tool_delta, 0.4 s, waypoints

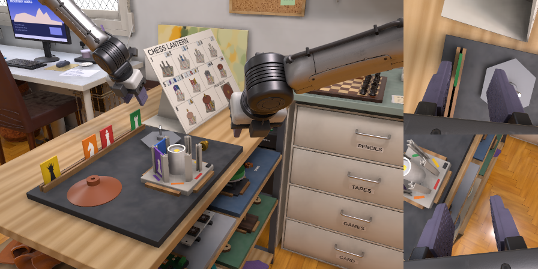R 92 305 673, -6 74 67, 100 0 9, 44. L -209 374 1047, 22 86 46, 91 -1 -42, 44. Base. Camera 513, -1 43 90, 100 2 0

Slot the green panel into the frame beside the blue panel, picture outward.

R500500500 L509489507497501505500 B500500500
